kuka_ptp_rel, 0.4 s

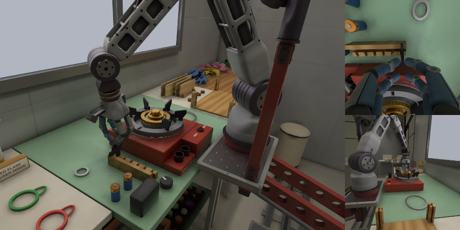R joints -48 26 113 -10 49 53, 640 323 94, 1 -18 -98, 100 2 1, 9, tips 19 -12 147, 18 13 146, -18 12 147, -18 -12 147. Torso joints 356. Base. Camera 182 788 486, 44 -79 -43, -85 -52 6

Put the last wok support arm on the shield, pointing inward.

PTP_REL {A1 -0.31, A2 2.56, A3 -0.09, A4 -0.35, A5 -2.40, A6 0.87}
GRIP(8.7)
